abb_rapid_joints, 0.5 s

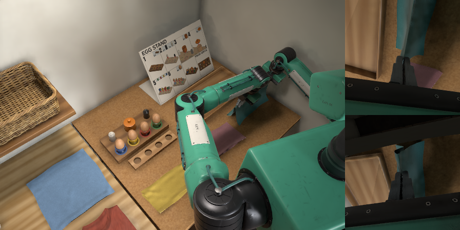R joints 36 34 -24 87 -136 96 -93, 668 -345 114, 19 9 -98, -90 -38 -21, 2. L joints 73 -10 -92 65 63 -86 9, 595 -170 111, 18 10 -98, -91 -37 -20, 2. Torso joints 719. Base. Camera -76 412 1070, 58 -21 -79, -33 -94 1
T_ROB_R: MoveAbsJ [36.0,33.8,-24.1,87.1,-135.6,96.2,-93.4], vmax, fine, tool0;
T_ROB_R: g_MoveTo 1.9;
T_ROB_L: MoveAbsJ [73.2,-9.7,-92.4,64.9,63.2,-86.2,9.3], vmax, fine, tool0;
T_ROB_L: g_MoveTo 2.3;
Set_torso [718.9];
Set_base [0.0,0.0,0.0];

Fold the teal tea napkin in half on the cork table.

T_ROB_R: MoveAbsJ [39.2,32.5,-24.3,86.0,-135.8,95.7,-93.2], vmax, fine, tool0;
T_ROB_R: g_MoveTo 0.0;
T_ROB_L: MoveAbsJ [76.2,-9.0,-93.0,64.6,63.6,-86.5,8.4], vmax, fine, tool0;
T_ROB_L: g_MoveTo 5.5;
